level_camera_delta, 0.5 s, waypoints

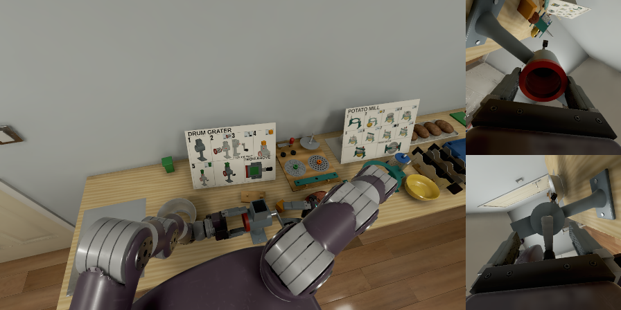R 198 770 333, -100 4 1, 4 98 -19, 94. L 45 786 317, 97 0 24, -12 -86 49, 82. Base. Camera 934, 0 78 63, 100 0 0

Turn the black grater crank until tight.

R501487488521498506500 L501502498500501500494 B500500500
